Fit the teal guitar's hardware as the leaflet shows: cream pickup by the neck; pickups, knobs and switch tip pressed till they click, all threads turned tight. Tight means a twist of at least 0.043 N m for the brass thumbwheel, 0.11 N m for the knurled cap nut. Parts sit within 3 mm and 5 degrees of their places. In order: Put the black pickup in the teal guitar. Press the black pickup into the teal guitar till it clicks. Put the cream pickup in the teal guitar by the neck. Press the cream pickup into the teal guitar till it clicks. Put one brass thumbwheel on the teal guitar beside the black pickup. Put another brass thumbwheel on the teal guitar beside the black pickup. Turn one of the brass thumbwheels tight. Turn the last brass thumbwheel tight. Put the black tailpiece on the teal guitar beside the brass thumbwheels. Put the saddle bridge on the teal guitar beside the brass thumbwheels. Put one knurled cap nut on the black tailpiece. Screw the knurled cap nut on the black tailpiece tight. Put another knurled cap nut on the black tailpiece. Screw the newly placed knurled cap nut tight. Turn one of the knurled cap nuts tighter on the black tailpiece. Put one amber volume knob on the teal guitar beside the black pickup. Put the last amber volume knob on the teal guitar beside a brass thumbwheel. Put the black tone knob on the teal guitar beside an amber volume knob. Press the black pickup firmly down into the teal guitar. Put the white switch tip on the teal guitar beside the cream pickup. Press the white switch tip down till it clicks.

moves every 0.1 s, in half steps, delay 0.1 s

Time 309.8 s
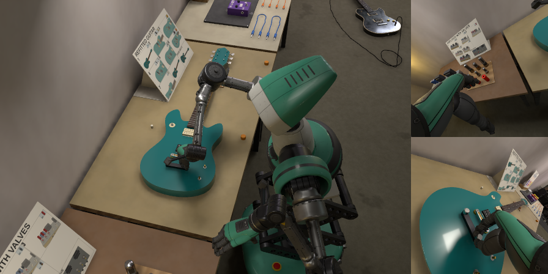C547 R472830513500600500462499593007t510536623i523552625m507563628r489543556l478542551e500759567 L516786402500600500600500508096t515512623i521394624m504394625r487393622l472396602e585806385

R502502496498494500500t494500499i500502500m500501500
R500502498498476500500t497499499i500502500m500501500
R500502498500436498500t499498500i500503500m500502500
R500502498500400498500t503492501i500510501m500506499r500498502l500499502e514482564
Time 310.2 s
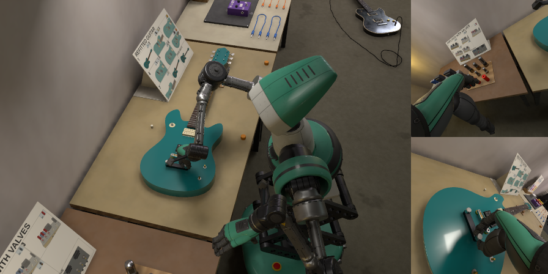C547 R472830513500600500445500583010t504535622i523555624m507565628r489543556l478542551e501759571 L516786402500600500600499508096t515512623i521394624m504394625r487393622l472396602e585806385

R500502500500384498500t507492502i500510501m499506498r500499504l500499503
R500502502500382500500t508494502i500508501m499504498r500498507l501497504
R500500502500382500500t506498501m499501498l501499505e530508611
R500498500500398500500t504499501m500497500r500500503
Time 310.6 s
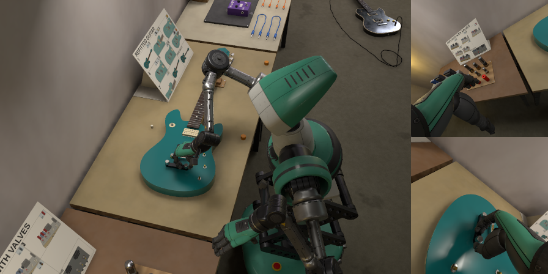C547 R472830512500600500404500527025t511528624i523565626m506570625r490541561l478539555e504757584 L516786402500600501600499508096t515512623i521394624m504394625r487393622l472396602e584806385

R502498500500440500500m500497500r500500502l500501503
R500498500500478500500t502500500r500500502l500500502
R500500500
Rr500500501
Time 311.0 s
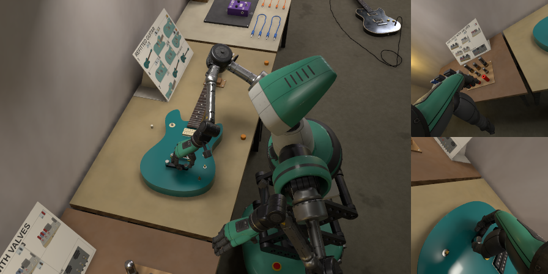C547 R472830512500600500400500490024t515527624i523566626m506567625r490541565l478539559e508759597 L516786402500600500600500508096t515512623i521394624m504394625r487393622l472396602e584806385

Rr500499501l501500501
Ri500501500
hold
hold
R505500507
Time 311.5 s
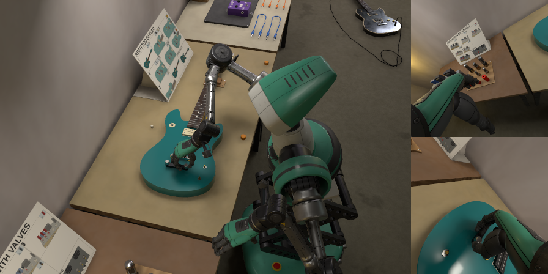C547 R472830512500600500400500490025t515527624i523566626m506567625r490540566l479539560e508759597 L516786402500600500600499508096t515512623i521394624m504394625r487393622l472396602e584806385

R509498511t500502500i500496500m500497500
R507498511t500505500i500494500m500495500
Ri500494499m500495500
Rt500504500i500493499m500495500
